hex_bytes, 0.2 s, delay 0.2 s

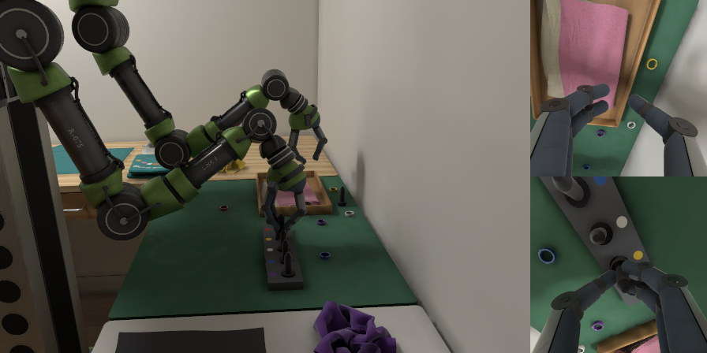R 32 449 954, -6 100 1, -94 -6 35, 3, tips 0 -9 145, 12 13 147, -12 9 146. L 119 381 1263, 12 99 1, 97 -12 20, 23, tips 0 20 145, 12 -19 146, -12 -20 146. Base. Camera 509, -1 33 94, 100 2 0

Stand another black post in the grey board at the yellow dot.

7FE7F7828800800800FFF8008008008007E97F7800800800800800800800800800D11800800800800800800800800800800800800
